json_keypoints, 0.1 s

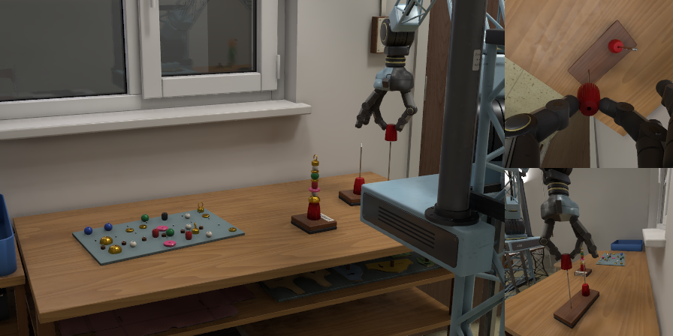R 743 -254 241, 0 0 -100, 81 59 0, 24, tips 0 -25 175, 30 95 176, 0 23 178, -30 95 176. Base. Camera -875 940 629, 88 -39 -26, -41 -91 0
{"arm": {"points": [742.5, -254.0, 360.8, 724.6, -266.5, 240.7, 760.4, -240.6, 240.8], "thumb": [0.0, -24.7, 175.4], "index": [30.3, 94.7, 176.0], "middle": [0.0, 22.7, 177.5], "ring": [-30.3, 95.1, 176.0]}, "base": [0.0, 0.0, 0.000]}

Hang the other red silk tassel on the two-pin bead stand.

{"arm": {"points": [743.0, -254.3, 355.7, 731.3, -262.3, 235.7, 755.0, -245.2, 235.8], "thumb": [0.0, -15.2, 172.5], "index": [30.3, 94.3, 176.1], "middle": [0.0, 8.8, 172.5], "ring": [-30.3, 95.0, 176.0]}}
